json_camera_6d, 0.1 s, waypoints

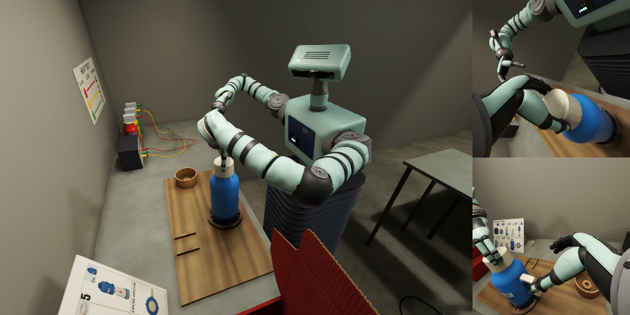R -95 -112 904, 28 89 -35, -94 19 -29, 73, tips 12 -4 105, 18 82 105, 4 82 105. L -39 16 755, -1 84 54, -9 54 -84, 66, tips 12 -1 105, 18 -79 106, 3 -80 105. Base. Camera 707, 1 -84 -54
{"right": {"position": [-0.095, -0.112, 0.904], "rotation": [0.191, -0.409, -0.892, -0.939, 0.188, -0.287], "gripper": 0.073, "thumb": [0.012, -0.004, 0.105], "index": [0.018, 0.082, 0.105], "middle": [0.004, 0.082, 0.105]}, "left": {"position": [-0.039, 0.016, 0.755], "rotation": [0.996, 0.054, -0.074, -0.091, 0.537, -0.839], "gripper": 0.066, "thumb": [0.012, -0.001, 0.105], "index": [0.018, -0.079, 0.106], "middle": [0.003, -0.080, 0.105]}, "base": [0.000, 0.000, 0.000]}

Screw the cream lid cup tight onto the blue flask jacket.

{"right": {"position": [-0.096, -0.112, 0.904], "rotation": [0.191, -0.410, -0.892, -0.939, 0.188, -0.287], "gripper": 0.073, "thumb": [0.012, -0.004, 0.104], "index": [0.018, 0.082, 0.105], "middle": [0.004, 0.083, 0.105]}, "left": {"position": [-0.040, 0.015, 0.755], "rotation": [0.996, 0.053, -0.072, -0.089, 0.537, -0.839], "gripper": 0.076, "thumb": [0.012, 0.005, 0.105], "index": [0.018, -0.086, 0.106], "middle": [0.003, -0.087, 0.105]}, "base": [0.000, 0.000, 0.000]}
